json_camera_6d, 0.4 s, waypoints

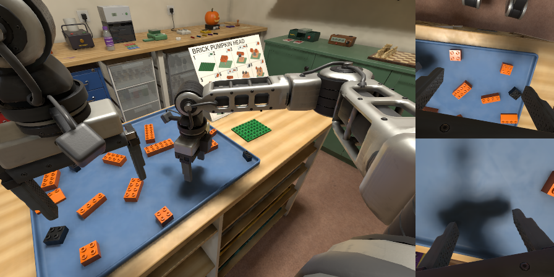R -36 77 534, 0 78 62, 36 -58 73, 76. L -158 73 276, 0 78 62, -84 34 -43, 110. Base. Camera 1227, 0 -78 -62
{"right": {"position": [-0.036, 0.077, 0.534], "rotation": [-0.931, -0.227, 0.285, 0.364, -0.581, 0.727], "gripper": 0.076}, "left": {"position": [-0.158, 0.073, 0.276], "rotation": [0.548, 0.522, -0.653, -0.836, 0.342, -0.428], "gripper": 0.110}, "base": [0.000, 0.000, 0.000]}

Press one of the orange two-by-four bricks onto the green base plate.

{"right": {"position": [-0.036, 0.077, 0.534], "rotation": [-0.931, -0.227, 0.284, 0.364, -0.582, 0.727], "gripper": 0.076}, "left": {"position": [-0.158, 0.073, 0.276], "rotation": [0.549, 0.523, -0.653, -0.836, 0.343, -0.428], "gripper": 0.110}, "base": [0.000, 0.000, 0.223]}
